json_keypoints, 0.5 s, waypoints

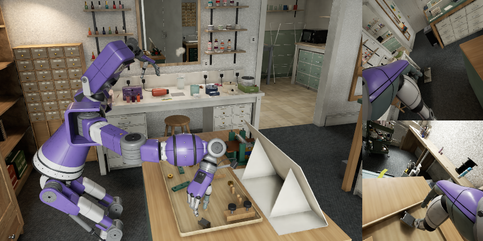R 459 -599 934, 0 0 -100, -80 -61 0, 19, tips 15 23 125, 15 70 126, 7 44 74, -10 40 66. L 402 381 1205, 0 0 -100, -94 -34 0, 96, tips 15 12 123, 21 -106 124, 4 -106 125, -13 -107 122. Base. Camera 248 -1332 1580, 18 91 -37, 98 -21 -2
{"right": {"points": [459.2, -599.2, 1053.8, 474.8, -587.1, 933.8, 444.1, -610.5, 933.7], "thumb": [14.9, 23.3, 124.8], "index": [15.0, 70.2, 125.6], "middle": [6.6, 43.7, 73.9], "ring": [-10.0, 40.0, 65.7]}, "left": {"points": [402.8, 380.5, 1324.9, 348.0, 360.7, 1205.0, 457.0, 400.3, 1204.7], "thumb": [15.1, 12.0, 123.1], "index": [21.1, -105.7, 124.2], "middle": [4.0, -106.2, 125.3], "ring": [-12.5, -106.9, 121.6]}, "base": [0.0, 0.0, 0.000]}

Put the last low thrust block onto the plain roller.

{"right": {"points": [463.8, -592.8, 1045.5, 480.7, -582.8, 925.6, 447.4, -602.4, 925.5], "thumb": [15.0, 23.3, 124.7], "index": [14.9, 69.5, 125.5], "middle": [6.6, 43.8, 74.0], "ring": [-10.0, 40.0, 65.8]}, "left": {"points": [402.6, 380.8, 1325.0, 347.8, 361.0, 1205.2, 456.8, 400.5, 1204.9]}, "base": [-0.1, 0.1, 0.000]}
